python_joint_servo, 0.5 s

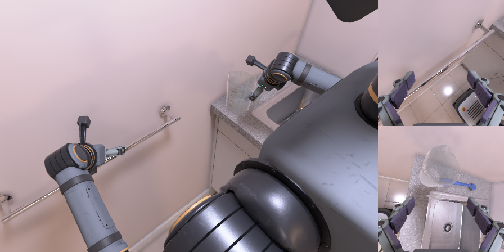R joints -15 45 125 13 -81 11, 460 -390 189, 49 -34 -80, 11 -89 44, 106. L joints 6 19 106 44 -75 151, 560 193 191, 52 -44 -73, -60 -80 5, 106. Torso joints 931. Camera 33 291 826, 52 -42 -75, -63 -77 -1
right.servo_j([-0.256, 0.782, 2.188, 0.221, -1.420, 0.183])
right.gripper.move(0.106)
left.servo_j([0.105, 0.331, 1.857, 0.763, -1.310, 2.637])
left.gripper.move(0.106)
torso.move(0.931)

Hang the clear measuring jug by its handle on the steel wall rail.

right.servo_j([-0.185, 0.818, 2.123, 0.355, -1.486, 0.287])
left.servo_j([0.102, 0.335, 1.859, 0.766, -1.309, 2.638])
